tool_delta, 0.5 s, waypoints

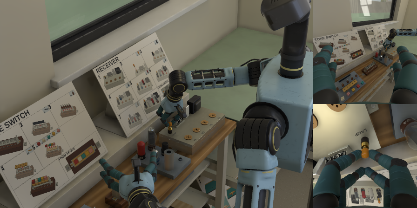R 21 1137 1763, -18 94 29, -86 0 -51, 8, tips 18 -11 131, 19 13 131, -19 5 128, -19 -5 127. L -88 820 1060, -23 7 97, 97 2 23, 112, tips 19 66 131, 19 -66 131, -19 -66 131, -19 66 131. Base. Camera 1241, -1 52 86, 100 2 0

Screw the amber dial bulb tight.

R510486496549499637492t500517492i500472484m500483489r500517490 L500500500 B500500500
